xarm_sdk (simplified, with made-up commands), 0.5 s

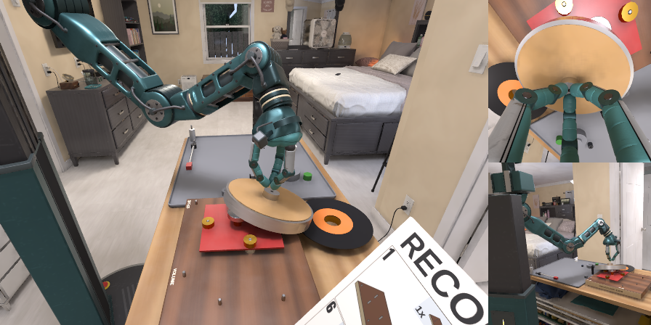R 393 -453 131, -9 -1 -100, -7 100 0, 4, tips 0 -12 153, 8 5 153, -9 5 152. Base. Camera 115 -830 423, 43 77 -47, 87 -49 -1
arm.set_servo_cartesian([393.2, -452.9, 130.7, -179.9, -5.3, -175.8])
arm.set_gripper_position(25)
arm.move_thumb(0.0, -11.7, 152.6)
arm.move_index(8.2, 4.7, 152.6)
arm.move_middle(-8.9, 5.2, 152.2)
base.move(0.0, 0.0, 0.0)

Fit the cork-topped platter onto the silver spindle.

arm.set_servo_cartesian([410.7, -444.7, 120.1, -179.6, -19.9, -177.4])
arm.set_gripper_position(269)
arm.move_thumb(0.0, -31.6, 152.6)
arm.move_index(27.5, 15.7, 152.4)
arm.move_middle(-27.9, 16.2, 152.2)
base.move(-0.1, 0.0, 0.0)
